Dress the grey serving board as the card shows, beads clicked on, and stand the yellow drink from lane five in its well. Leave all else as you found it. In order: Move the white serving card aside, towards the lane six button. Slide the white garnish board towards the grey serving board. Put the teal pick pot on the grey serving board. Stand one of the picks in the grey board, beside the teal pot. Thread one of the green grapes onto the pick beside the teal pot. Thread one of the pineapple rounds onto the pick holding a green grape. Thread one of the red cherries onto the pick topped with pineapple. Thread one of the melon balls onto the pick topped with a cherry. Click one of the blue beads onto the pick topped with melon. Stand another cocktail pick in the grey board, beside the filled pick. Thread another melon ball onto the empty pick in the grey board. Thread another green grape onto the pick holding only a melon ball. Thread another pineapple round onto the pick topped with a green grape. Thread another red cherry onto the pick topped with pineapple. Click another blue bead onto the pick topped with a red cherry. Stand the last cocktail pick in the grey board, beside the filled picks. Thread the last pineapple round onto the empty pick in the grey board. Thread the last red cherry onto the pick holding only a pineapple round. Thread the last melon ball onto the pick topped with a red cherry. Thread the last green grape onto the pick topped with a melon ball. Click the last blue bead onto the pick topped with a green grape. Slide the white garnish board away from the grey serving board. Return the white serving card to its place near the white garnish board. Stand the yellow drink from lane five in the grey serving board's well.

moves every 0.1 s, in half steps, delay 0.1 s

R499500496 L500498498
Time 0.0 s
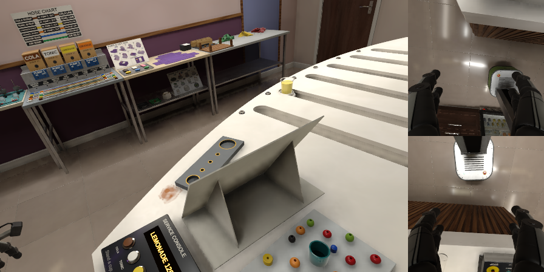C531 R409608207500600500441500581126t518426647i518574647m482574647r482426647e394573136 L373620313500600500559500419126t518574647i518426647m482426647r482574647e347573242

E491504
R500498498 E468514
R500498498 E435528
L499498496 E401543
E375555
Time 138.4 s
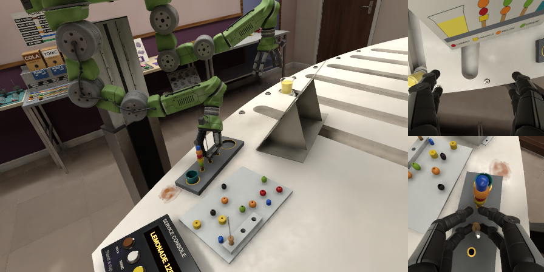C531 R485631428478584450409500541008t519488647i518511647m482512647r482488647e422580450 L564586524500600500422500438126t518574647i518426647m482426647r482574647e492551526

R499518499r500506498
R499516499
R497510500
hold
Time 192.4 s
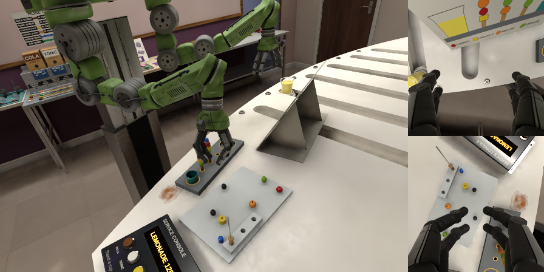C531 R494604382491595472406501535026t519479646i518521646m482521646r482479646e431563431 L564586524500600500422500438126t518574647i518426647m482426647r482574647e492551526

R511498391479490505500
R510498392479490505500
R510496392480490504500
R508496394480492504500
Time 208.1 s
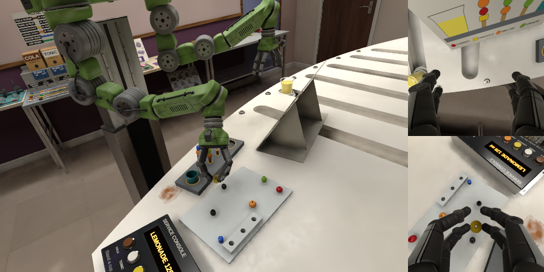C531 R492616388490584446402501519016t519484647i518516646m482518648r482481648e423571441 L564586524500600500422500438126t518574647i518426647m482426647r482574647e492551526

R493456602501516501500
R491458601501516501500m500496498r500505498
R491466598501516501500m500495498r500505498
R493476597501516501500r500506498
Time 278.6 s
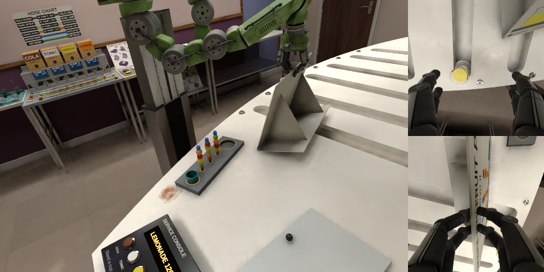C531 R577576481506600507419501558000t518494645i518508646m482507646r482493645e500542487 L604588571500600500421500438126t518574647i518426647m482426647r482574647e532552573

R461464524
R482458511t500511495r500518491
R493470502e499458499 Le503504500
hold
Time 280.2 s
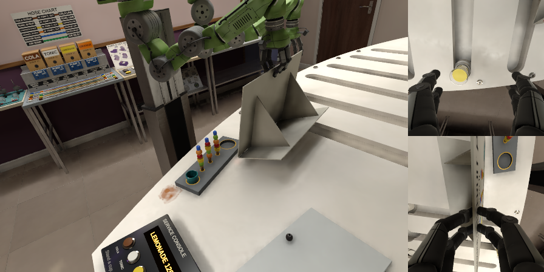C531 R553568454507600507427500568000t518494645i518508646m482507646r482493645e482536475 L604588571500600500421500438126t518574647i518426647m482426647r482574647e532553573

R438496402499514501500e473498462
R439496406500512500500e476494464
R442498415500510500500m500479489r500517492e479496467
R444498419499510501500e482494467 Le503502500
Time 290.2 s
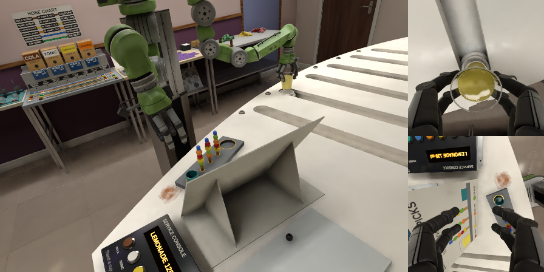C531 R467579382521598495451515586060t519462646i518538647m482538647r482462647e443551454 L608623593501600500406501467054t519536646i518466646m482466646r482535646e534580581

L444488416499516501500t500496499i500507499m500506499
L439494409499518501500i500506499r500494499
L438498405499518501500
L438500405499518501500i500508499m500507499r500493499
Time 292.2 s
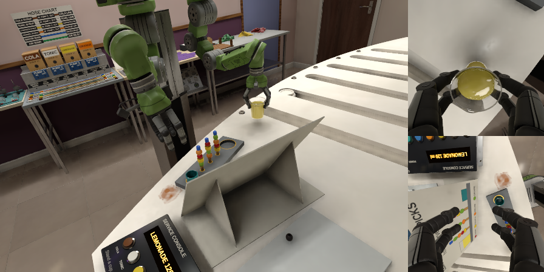C531 R467579382522598495451515586060t519462646i518538647m482538647r482462647e443551454 L546621503501600501403500525055t519536647i518465647m482465647r482535647e502576564

L427500423497518500500
L427500423497518500500e499500456
L426502424499516501500i500506499m500506499
L426500424499516501500
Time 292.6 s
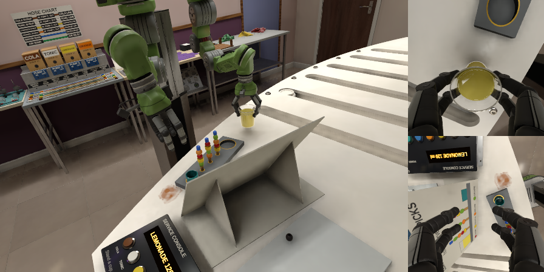C531 R467579382522598495451515586060t519462646i518538647m482538647r482462647e443551454 L531621487501600501407501537056t519536647i518464647m482465647r482535647e502575556

L429500424499516501500r500494499
R499498504 L430500425497516500500
L432500429496516502500
L439498436496514502500
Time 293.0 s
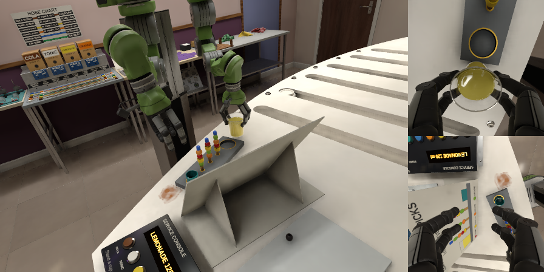C531 R467579381522598495451516586060t519462646i518538647m482538647r482462647e443551454 L514622468501600501413500549056t519536647i518464647m482465647r482535647e500572542

L452498451499510501500
L467498468499508501500
L484498485
hold
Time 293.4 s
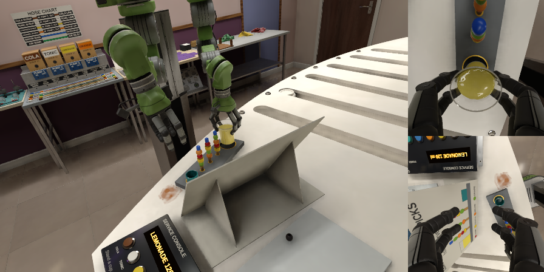C531 R467579381522598495451515586060t519462646i518538647m482538647r482462647e443551454 L505622459500600501416500555056t519536647i518464647m482465647r482535647e498571535

hold
L500496503
hold
L499498501
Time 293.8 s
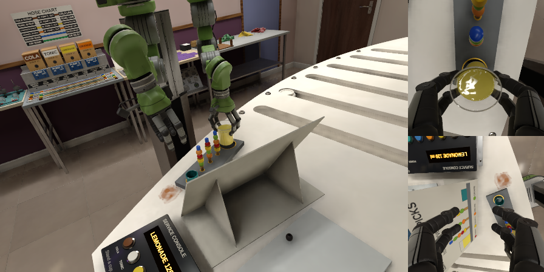C531 R467579382522598495451515586060t519462646i518538647m482538647r482462647e443551454 L505622459500600500416500555056t519536647i518464647m482465647r482535647e498571535

hold
hold
hold
hold
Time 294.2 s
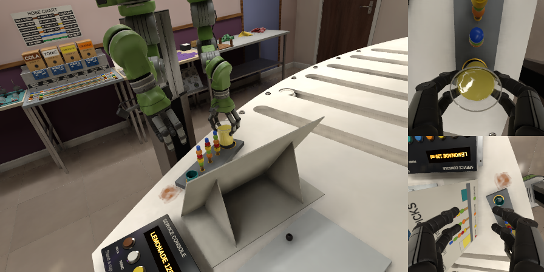C531 R467579381522598495451515586060t519462646i518538647m482538647r482462647e443551454 L505622458500600500416500555056t519536647i518464647m482465647r482535647e498571535

hold
hold
hold
hold
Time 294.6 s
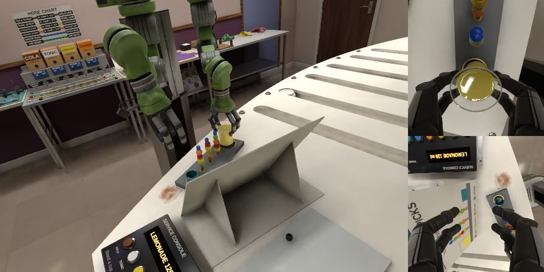C531 R467579382522598495451515586060t519462646i518538647m482538647r482462647e443551454 L505622458500600500416500555056t519536647i518464647m482465647r482535647e498571535

hold
L504510504
L507522504
L504528504
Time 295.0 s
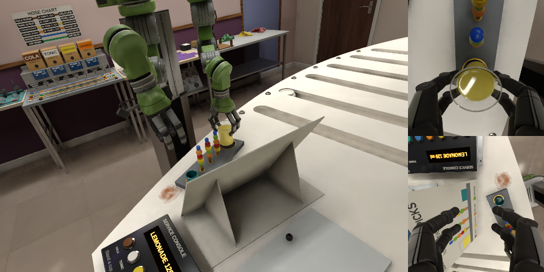C531 R467579382522598495451515586060t519462646i518538647m482538647r482462647e443551454 L506624459500600500416500555056t519536647i518464647m482465647r482535647e498572535

L500524503
L499516504
hold
hold
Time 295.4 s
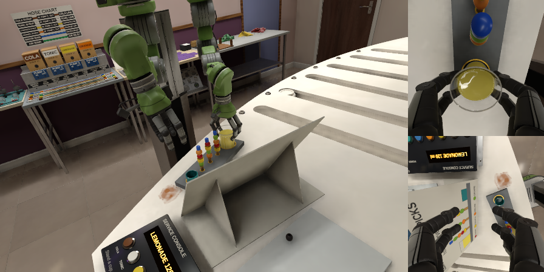C531 R467579382522598495451515586060t519462646i518538647m482538647r482462647e443551454 L506628459500600500416500555056t519536647i518464647m482465647r482535647e498573535

hold
hold
hold
hold
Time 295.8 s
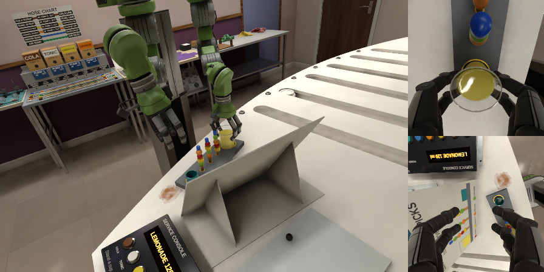C531 R467579382522598495451515586060t519462646i518538647m482538647r482462647e443551454 L506628459500600500416500555056t519536647i518464647m482465647r482535647e498573535

Lt499499500i500503500m500503500r500497500
L500498503t499510501i500491501m500491501r500509501
Lt500520500i500479500m500479500r500521500
L500496503t500522499i500477499m500476499r500523499
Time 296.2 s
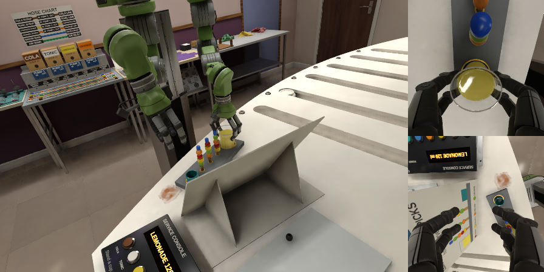C531 R467579382522598495451515586060t519462646i518538647m482538647r482462647e443551454 L506628459500600500416500555065t518541648i518461648m482461648r482539647e498573535

L500494503i500483499r500517499
L500492503
L500478503
L499458504m500499500
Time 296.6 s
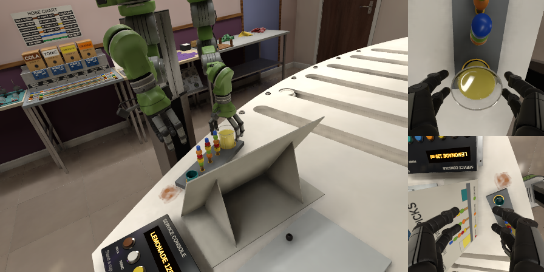C531 R467579382522598495451515586060t519462646i518538647m482538647r482462647e443551454 L506627459500600500416500555104t518560646i518441647m482440646r482559647e498572535

L500438506
L508430510
L529436524500492500500
L553448543500484500500
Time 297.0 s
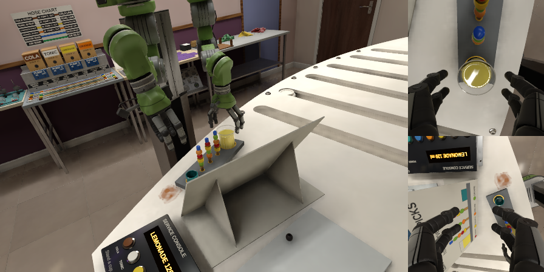C531 R467579382522598495451515586060t519462646i518538647m482538647r482462647e443551454 L507617459500600500416500555104t518560646i518440647m482440646r482559647e498568535

L568462556500480500500
L572468560501480499500
L569472558503480500500
L560474550503482500500
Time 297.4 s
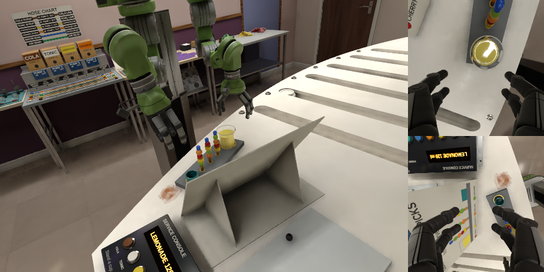C531 R467579382522598495451515586060t519462646i518538647m482538647r482462647e443551454 L519608469500600499410501544104t518560646i518440647m482440646r482559647e502564543

L544482538501486499500
L531488525501492499500
L516494515
L506496508500498500500
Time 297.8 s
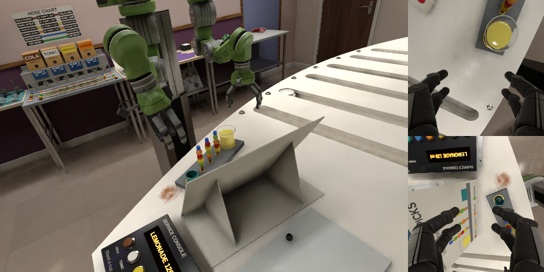C531 R467579382522598495451515586060t519462646i518538647m482538647r482462647e443551454 L530604477500600500406500535104t518560646i518440647m482440646r482559647e504561547

hold
L500498503500500500500
hold
hold
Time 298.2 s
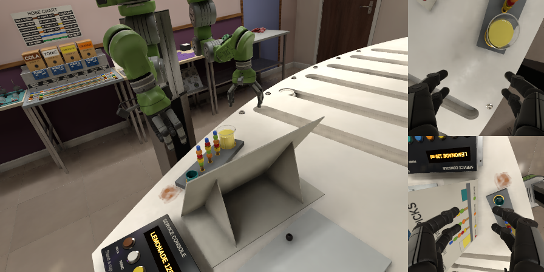C531 R467579382522598495451515586060t519462646i518538647m482538647r482462647e443551454 L530603477500600500406500534104t518560646i518440647m482440646r482559647e504561547

hold
hold
L499500504
L500500506
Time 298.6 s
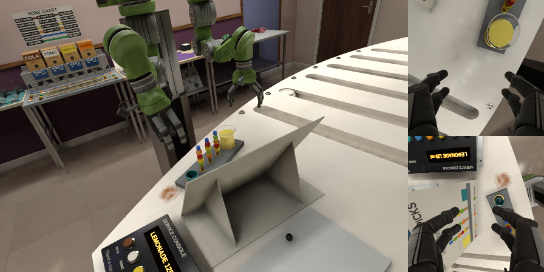C531 R467579382522598495451515586060t519462646i518538647m482538647r482462647e443551454 L530604477500600500406500534104t518560646i518440647m482440646r482559647e504561547

hold
hold
hold
hold
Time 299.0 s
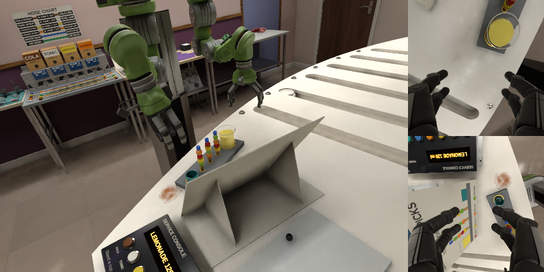C531 R467579382522598495451515586060t519462646i518538647m482538647r482462647e443551454 L530604477500600500406500534104t518560646i518440647m482440646r482559647e504561547

Le502512491
L500498503
hold
hold
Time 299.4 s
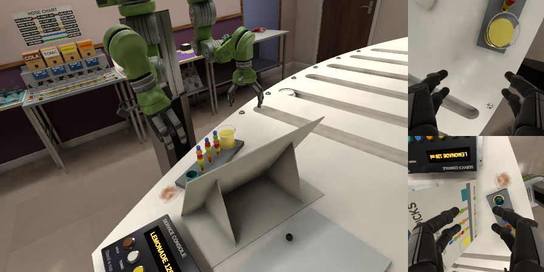C531 R467579382522598495451515586060t519462646i518538647m482538647r482462647e443551454 L530604477500600500406500534104t518560646i518440647m482440646r482559647e504562547

hold
hold
hold
hold
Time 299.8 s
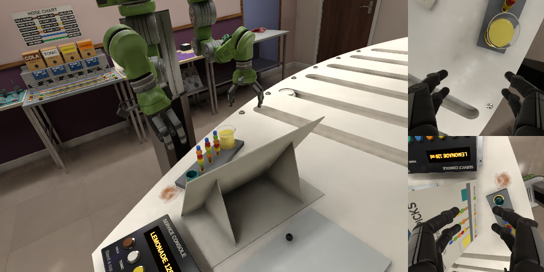C531 R467579382522598495451515586060t519462646i518538647m482538647r482462647e443551454 L530604477500600500406500534104t518560646i518440647m482440646r482559647e504562547

hold
hold
hold
hold
